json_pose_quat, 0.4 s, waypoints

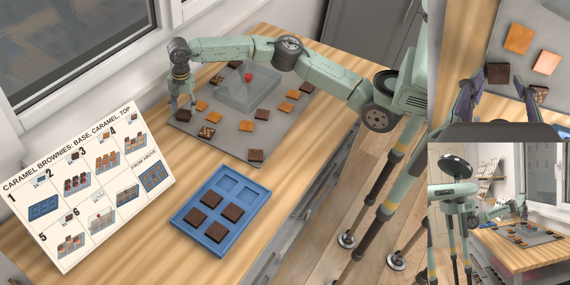R 878 132 55, 0 0 -100, -98 -19 0, 60. Base. Camera 340 1008 989, 29 -61 -74, -90 -43 0
{"arm": {"position": [0.878, 0.132, 0.055], "rotation": [0.001, 0.771, -0.637, 0.001], "gripper": 0.060}, "base": [0.000, 0.000, 0.000]}

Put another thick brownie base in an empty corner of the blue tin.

{"arm": {"position": [0.879, 0.131, 0.034], "rotation": [-0.001, 0.769, -0.639, -0.003]}}
